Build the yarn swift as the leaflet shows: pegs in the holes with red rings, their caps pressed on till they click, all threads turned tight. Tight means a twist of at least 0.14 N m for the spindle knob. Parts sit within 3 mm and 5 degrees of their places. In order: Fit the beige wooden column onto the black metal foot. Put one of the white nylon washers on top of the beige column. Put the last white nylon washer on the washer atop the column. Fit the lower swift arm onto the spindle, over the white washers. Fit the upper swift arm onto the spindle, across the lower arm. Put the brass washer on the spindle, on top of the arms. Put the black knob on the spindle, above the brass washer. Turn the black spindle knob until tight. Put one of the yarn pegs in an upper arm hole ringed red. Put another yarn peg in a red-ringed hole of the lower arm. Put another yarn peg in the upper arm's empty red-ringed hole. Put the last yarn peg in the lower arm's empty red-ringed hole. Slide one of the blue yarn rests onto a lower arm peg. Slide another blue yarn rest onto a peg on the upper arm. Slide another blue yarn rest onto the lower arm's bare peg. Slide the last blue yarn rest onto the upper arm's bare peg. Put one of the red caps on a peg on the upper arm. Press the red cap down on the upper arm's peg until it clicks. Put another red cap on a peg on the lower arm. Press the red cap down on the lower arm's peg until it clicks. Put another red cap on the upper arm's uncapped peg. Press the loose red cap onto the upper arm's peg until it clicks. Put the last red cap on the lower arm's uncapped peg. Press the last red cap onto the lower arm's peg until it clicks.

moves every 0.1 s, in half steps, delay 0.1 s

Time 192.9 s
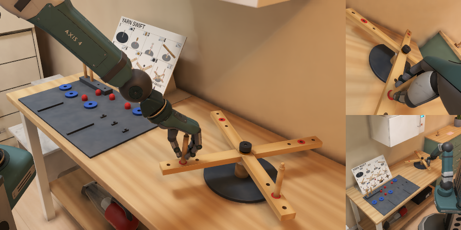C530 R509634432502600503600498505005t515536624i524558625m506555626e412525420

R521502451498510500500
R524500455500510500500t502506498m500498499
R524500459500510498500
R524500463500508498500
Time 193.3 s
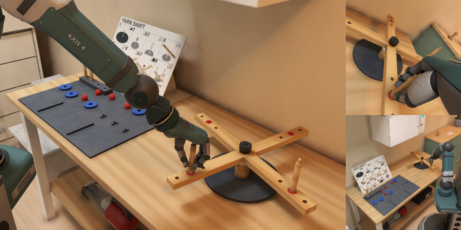C530 R513634422501600503600499497005t515536624i524558625m506555626e415526417

R524500465498506500500
R522500471498506500500
R521500477t501504499i499497499
R513500485t501503499m500499499
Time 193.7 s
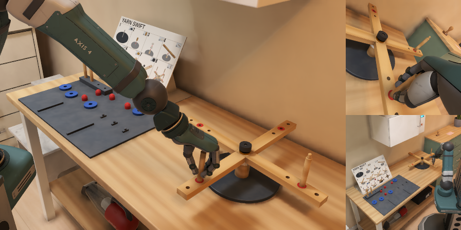C530 R518634416502600503600499492005t516536624i524558625m506555625e419527416

R504502494500502500500i499498499
hold
Rt500504499
Rt500503499
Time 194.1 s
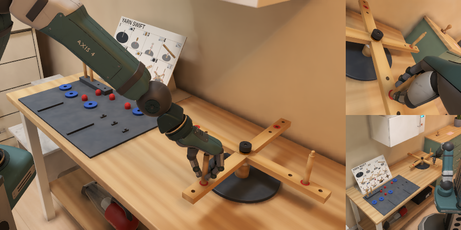C530 R520634414502600503600498490006t516535624i524558625m506555625e420528415

R500498500t500501500i500499500m500499500
Rt500499500i500501500m500501500
Rt500497500i500503500m500503500
Rt500495500i500505500m500506500
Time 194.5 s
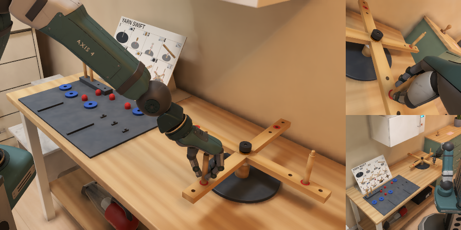C530 R520634413502600503600498490007t516535624i524559625m506555625e420528415

Rt500490500i500509500m500513500
Rt500493500i500506500m500510500
Rt500496500
hold
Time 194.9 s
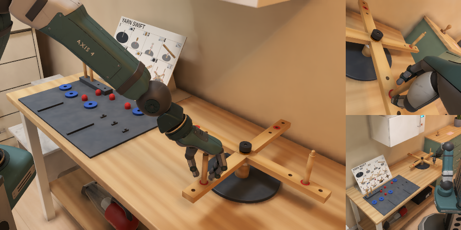C530 R520634413502600503600498490025t516527624i524567625m506566625e420528415

hold
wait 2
R500496500
R500476500
R500452500
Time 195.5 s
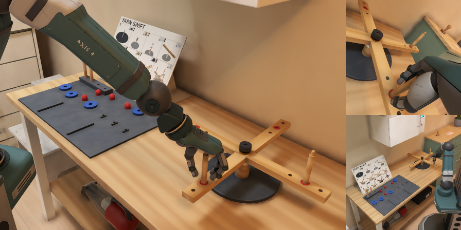C530 R520634413502600503600498490026t516526624i524567625m506567625e420528415

R498428500
R498412502
R496406508500498500500
R489412521500496500500
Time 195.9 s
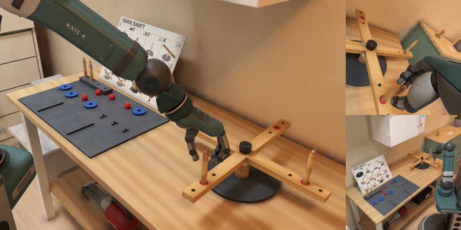C530 R520622413502600503600498490026t516526624i524567625m506567625e412525416

R473444550500490500500
R456478576500484500500
R449500591500480502500
R447506593500478502500
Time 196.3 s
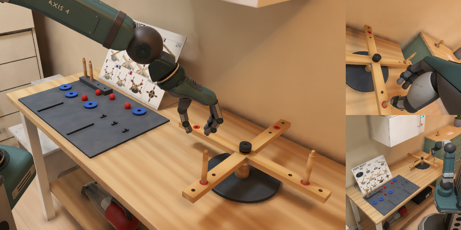C530 R516607421502600503600498496026t516526624i524567625m506567625e402522417

R447508595500476502500
R447510597500476500500
R447510599500476500500
R447510599500474502500
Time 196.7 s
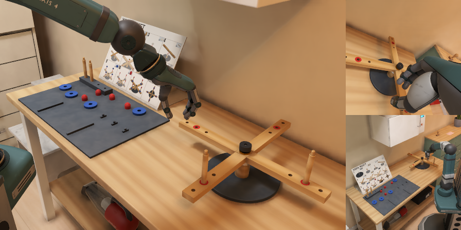C530 R503608442502600502599498515026t516526624i524567625m506567625e395520419

R447510599500474502500
R445510601500474500500
R445510601500474500500
R445510601500474502500
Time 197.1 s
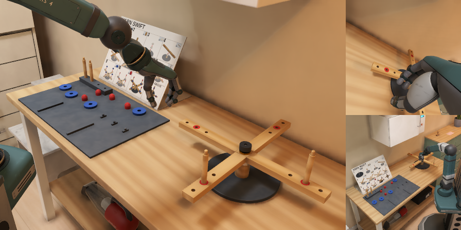C530 R492610462501600502594498534026t516526624i524567625m506567625e391520420

R445510601500474502500
R443510601500472500500
R441508601502472500500
R443508599502474500500
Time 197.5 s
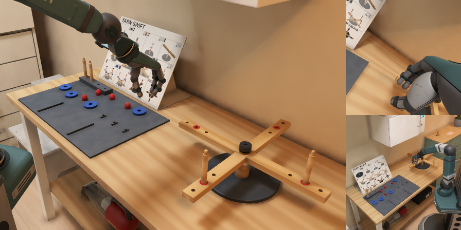C530 R482612479500600501587499549026t516526624i524567625m506567625e391520422

R443510599500474500500
R443510601500474502500
R441510601500476502500
R441510599502476500500
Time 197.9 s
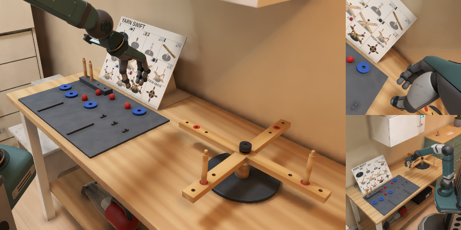C530 R469614502500600501574500567026t516526624i524567625m506567625e393521426

R441510597502476500500
R441510597500476500500
R443510599500478500500
R443510599502478500500
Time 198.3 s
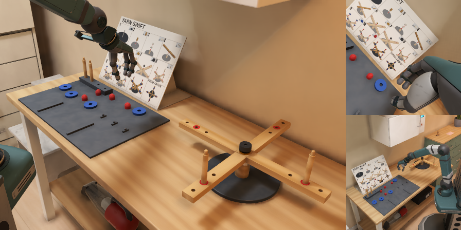C530 R458616522500600500561500580026t516526624i524567625m506567625e396522434

R441510597502480500500
R441510597502480500500
R441510595500480500500
R443510595500482500500
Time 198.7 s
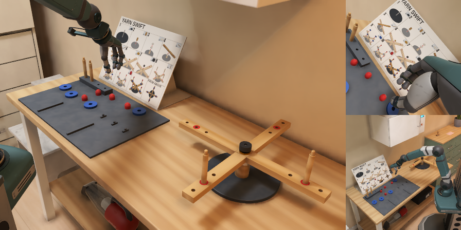C530 R446618542500600500548500588026t516526624i524567625m506567625e399526445

R443510595502484500500
R443510597502484500500
R443510595502484500500
R443510595502484500500
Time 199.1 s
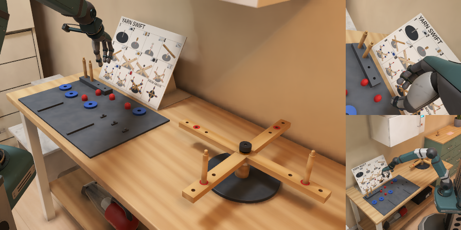C530 R435619562500600500536500593026t516526624i524567625m506567625e399532458

R443510595502486500500
R443512593502486500500
R447514591502488500500
R448516585502490500500
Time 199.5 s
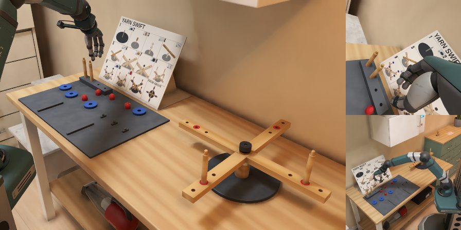C530 R423621582500600500525500597026t516526624i524567625m506567625e398541472

R458526570502492500500
R469532552502494500500
R484522529
R495508510
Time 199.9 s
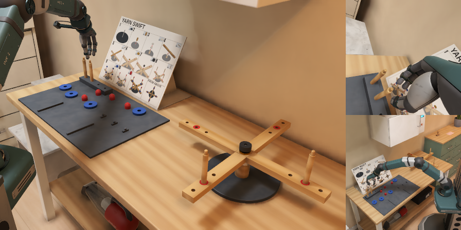C530 R415626597500600500519500598026t516526624i524567625m506567625e396553483

hold
R498500500500500500500
hold
hold
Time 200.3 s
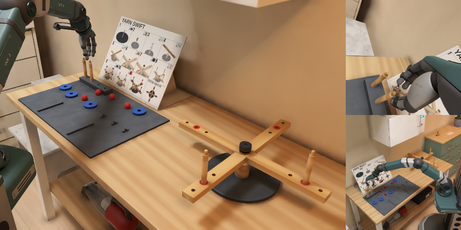C530 R414627598500600500519500598026t516526624i524567625m506567625e396554484

R500522500
R502548502
R502562502
R500564500
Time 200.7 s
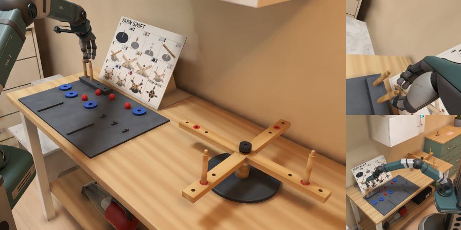C530 R414632598500600500518500598026t516526624i524567625m506567625e396556486

R500560498
R500554500
R500542500
R500530500
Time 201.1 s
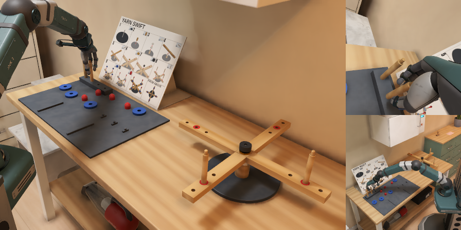C530 R414645598500600500519500598026t516526624i524567625m506567625e397560488

R500514500
R500506500
hold
hold
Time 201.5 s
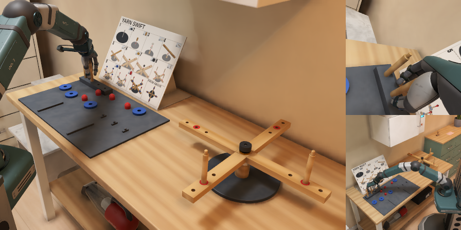C530 R414649598500600500519500598026t516526624i524567625m506567625e397562489

Rt500505500i500495500m500495500
hold
Rt499505500i500495500
Rt499504500i500495500m500495500
